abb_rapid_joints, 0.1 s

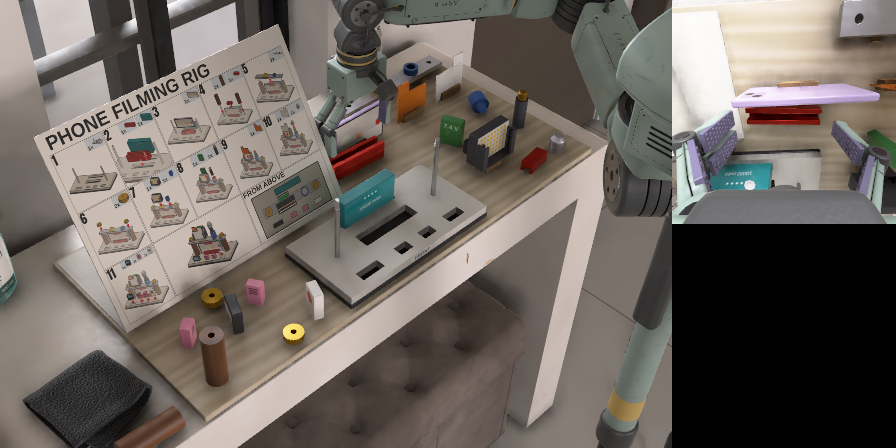R joints 41 100 -84 105 -79 93 -114, 701 103 78, 0 0 -100, -2 -100 0, 114. Torso joints 613. Base. Camera -235 953 1039, 56 -48 -68, -65 -76 0
MoveAbsJ [41.2,100.1,-84.0,104.9,-78.7,93.0,-114.2], vmax, fine, tool0;
g_MoveTo 114.0;
Set_torso [612.6];
Set_base [0.0,0.0,0.0];

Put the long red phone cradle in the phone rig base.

MoveAbsJ [41.4,99.2,-85.1,105.6,-79.9,92.0,-113.8], vmax, fine, tool0;
Set_base [-0.1,0.0,0.0];
